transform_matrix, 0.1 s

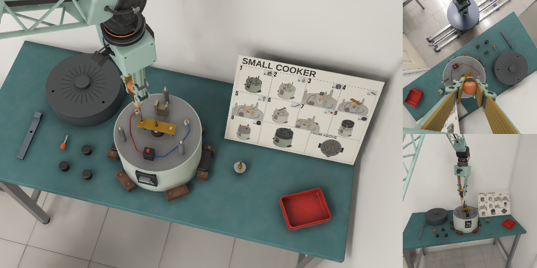R 730 -375 1118, -2 1 -100, 67 74 0, 32. Base. Camera 168 -679 2141, 43 10 -90, 24 -97 0
matrix: -0.741 0.672 -0.016 0.730 0.671 0.741 0.010 -0.375 0.018 -0.004 -1.000 1.118; gripper: 0.032
base: 0.000 0.000 0.000

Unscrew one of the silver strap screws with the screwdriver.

matrix: -0.740 0.673 -0.019 0.730 0.673 0.740 0.010 -0.375 0.021 -0.005 -1.000 1.117; gripper: 0.000
